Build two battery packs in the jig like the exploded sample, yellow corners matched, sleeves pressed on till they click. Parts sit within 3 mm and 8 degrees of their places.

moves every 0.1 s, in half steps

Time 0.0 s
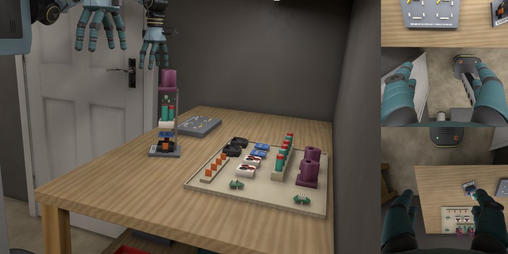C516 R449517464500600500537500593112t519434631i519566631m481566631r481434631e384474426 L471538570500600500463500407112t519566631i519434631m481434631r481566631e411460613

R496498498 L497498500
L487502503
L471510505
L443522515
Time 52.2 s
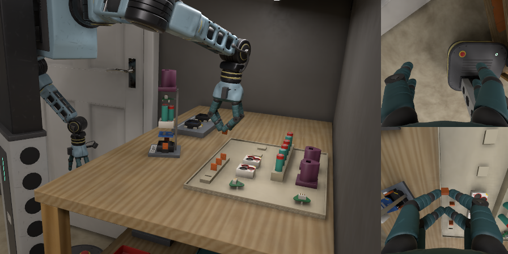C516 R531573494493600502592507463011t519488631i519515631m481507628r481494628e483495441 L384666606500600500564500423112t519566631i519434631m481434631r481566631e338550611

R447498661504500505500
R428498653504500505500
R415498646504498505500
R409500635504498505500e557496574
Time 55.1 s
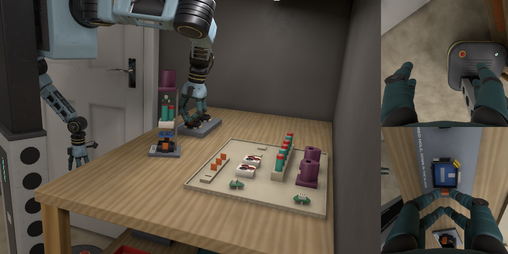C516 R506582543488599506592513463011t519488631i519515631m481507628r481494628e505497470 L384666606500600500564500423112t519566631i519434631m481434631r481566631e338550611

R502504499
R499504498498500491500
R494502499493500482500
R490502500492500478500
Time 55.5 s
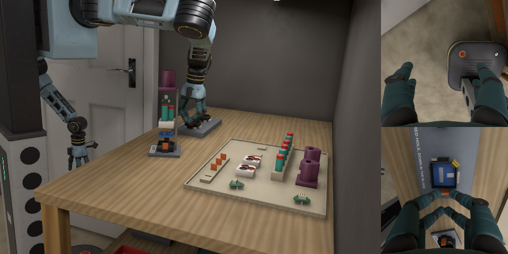C516 R506582543493600504592507462011t519488631i519515631m481507628r481494628e505497471 L384666606500600500564500423112t519566631i519434631m481434631r481566631e338550611

R488502502492500481500
R492502499494500487500
R494500499
hold
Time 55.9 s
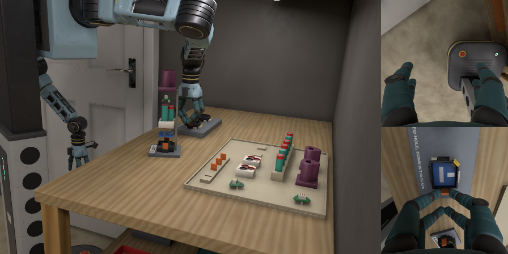C516 R505583543501600500593500462011t519488631i519515631m481507628r481494628e506498473 L384666606500600500564500423112t519566631i519434631m481434631r481566631e338550611

hold
hold
Rt500504498i500492497m500498499r500502499
R499502498t500501500i500499500m500499500r500501500
Rt500498500i500502500m500502500r500498500
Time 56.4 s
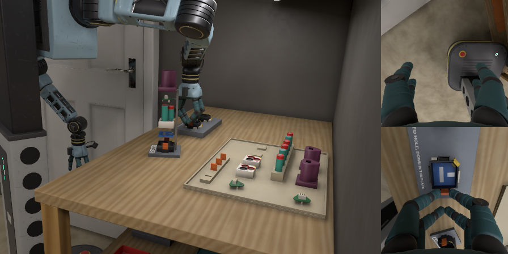C516 R505583543501600500593499462012t519487631i519515631m481507628r481494628e506498473 L384666606500600500564500423112t519566631i519434631m481434631r481566631e338550611

Rt500496500i500504500m500504500r500496500
Rt500494500i500506500m500507501r500492501
R499496498t500495500m500508502r500491502
R502484496i500501500m500508502r500492502
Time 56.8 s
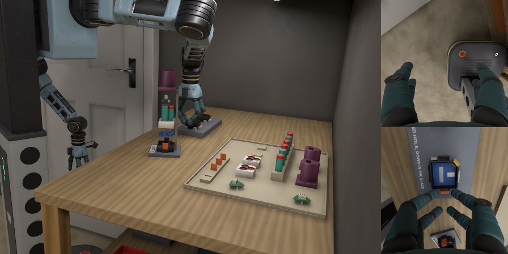C516 R505583543501600500593499462023t519481631i519520631m481513629r481487629e506498473 L384666606500600500564500423112t519566631i519434631m481434631r481566631e338550611

R510470487m500506502r500493502
R531466462i500499500m500505501
R554472433
R574484404
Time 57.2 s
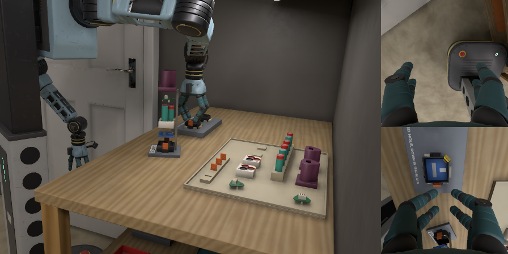C516 R508579540501600500593499462023t519480631i519520631m481519631r481481631e503496466 L384666607500600500564500423112t519566631i519434631m481434631r481566631e338550611

R586492384
R586496371
R582498362499498498500
R565500355
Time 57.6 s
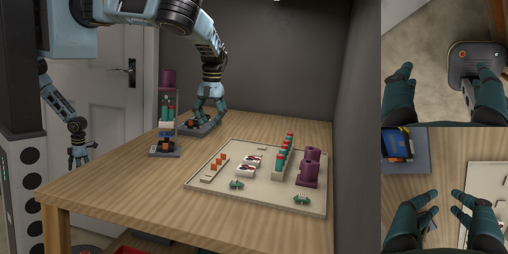C516 R524577518500600501593500462023t519480631i519520631m481520631r481481631e494496452 L384666606500600500564500423112t519566631i519434631m481434631r481566631e338550611

R552500348
R531498344e418502427
R513498341e411504431
R492500340498498501500e400506434
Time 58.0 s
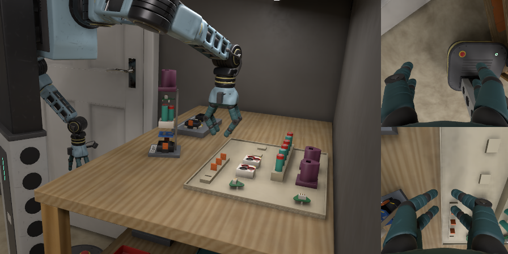C516 R530578495501600501593500463023t519480631i519520631m481520631r481481631e481496440 L385666606500600500564500423112t519566631i519434631m481434631r481566631e337551612

R477500341e394500439
R463502345e396502450
R456504353
R457514373
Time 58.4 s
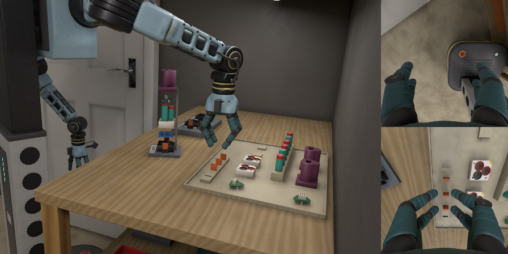C516 R525578466500600501593500464023t519480631i519520631m481520631r481481631e463496431 L384666606500600500564500423112t519566631i519434631m481434631r481566631e338550611

R462524399
R476534435497498500500
R487534464
R494524487
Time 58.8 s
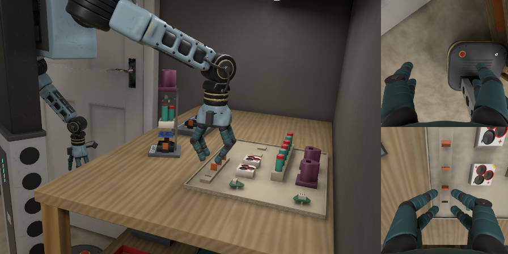C516 R520583452500600500594500465023t519480631i519520631m481520631r481481631e456495428 L384666606500600500564500423112t519566631i519434631m481434631r481566631e338550611

R497512497
hold
hold
hold
hold
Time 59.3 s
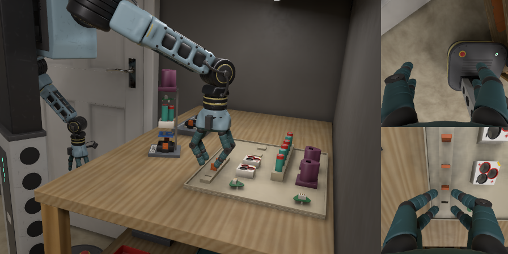C516 R520584452500600500594500465023t519480631i519520631m481520631r481481631e456495429 L384666606500600500564500423112t519566631i519434631m481434631r481566631e338550611

hold
R500498503
hold
R498498504
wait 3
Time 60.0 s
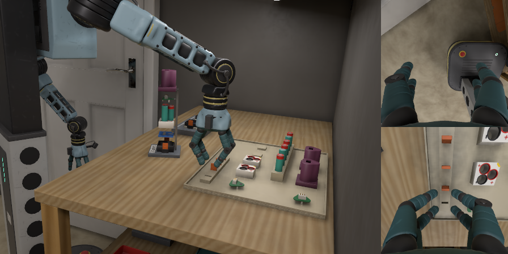C516 R520584452500600500594500465023t519480631i519520631m481520631r481481631e456495429 L384666606500600500564500423112t519566631i519434631m481434631r481566631e338550611

R500506500500502500500
R503512500500504500500
R503518500500506500500e507510502
R501520502
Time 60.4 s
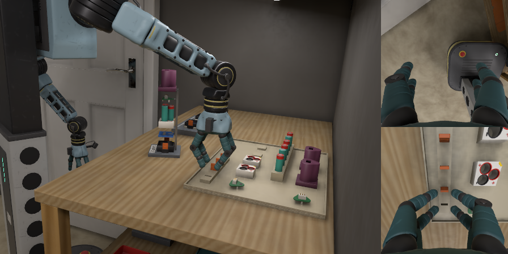C516 R521587452500600500593500463023t519480631i519520631m481520631r481481631e457495429 L384666606500600500564500423112t519566631i519434631m481434631r481566631e338550611

R498516501
R498510501t500505500i500495500m500496500r500505500
R498506501
R498504501t500505500i500495500m500496500r500505500
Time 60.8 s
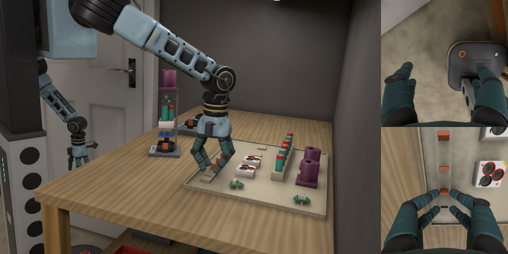C516 R521589452500600500593500462016t519484631i519516631m481517631r481484631e458496429 L384666606500600500564500423112t519566631i519434631m481434631r481566631e338550611

Rt500504500i500495500m500496500r500504500
R498496501m500496500r500503500
R498480501t500503499i500496499m500497499r500504499
R501460504t500506497i500492496m500494497r500508496
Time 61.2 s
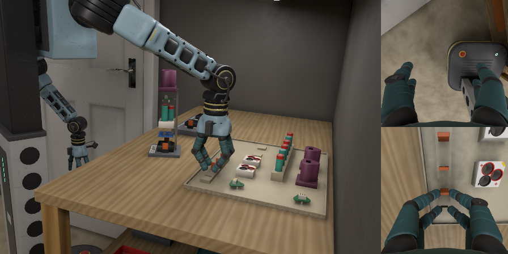C516 R521588452500600500593500462013t519486632i519515632m481514631r481487631e458496429 L384666606500600500564500423112t519566631i519434631m481434631r481566631e338550611

R505436522501500502500t500508496i500487494m500490496r500511495
R512422550503500503500
R522428591502500506500t500508498i500486495m500493498r500506498e536498510
R529446628502500506500t500508497i500487495e570506523
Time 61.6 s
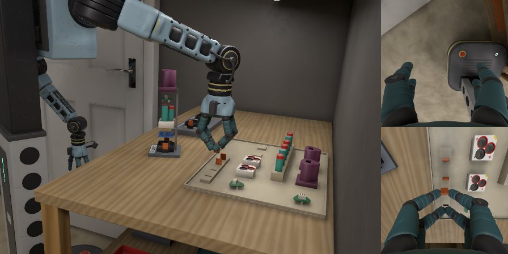C516 R523576461498600501592502462011t519487631i519514631m481507628r481495628e458495429 L384666606500600500564500423112t519566631i519434631m481434631r481566631e338550611

R532468651502500506500
R531484663502500506500
R522494667
R510496669504500505500
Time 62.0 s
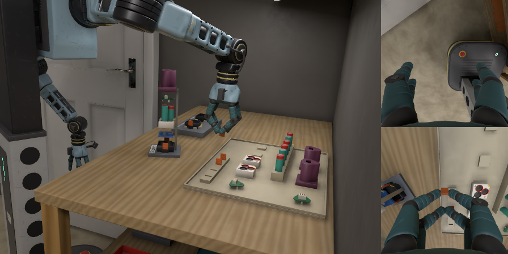C516 R528573485495600502592505462011t519487630i519514631m481507628r481494628e476495436 L384666606500600500564500423112t519566631i519434631m481434631r481566631e338550611

R499498668504500505500
R487498669504500505500
R476498668504500505500
R464498665504500505500
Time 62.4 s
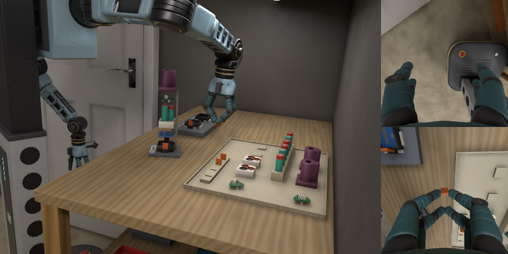C516 R528573513492600503592508462011t519487630i519514631m481507628r481494628e492495450 L384666606500600500564500423112t519566631i519434631m481434631r481566631e338551611

R451500663504500505500e574494608
R443500659504500505500
R438498653504500505500
R436502641504500505500
